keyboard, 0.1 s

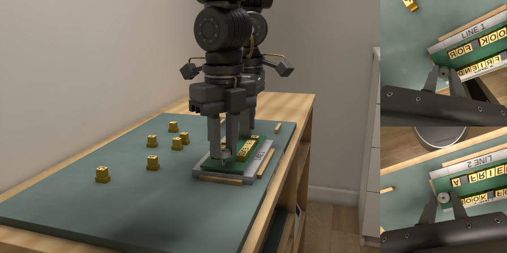R 118 242 821, 0 100 0, -42 0 -91, 31. L 53 234 656, 0 100 0, 86 0 51, 23. Base. Camera 307, -1 28 96, 100 3 0

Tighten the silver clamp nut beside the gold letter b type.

R> f1 L> f2 x23
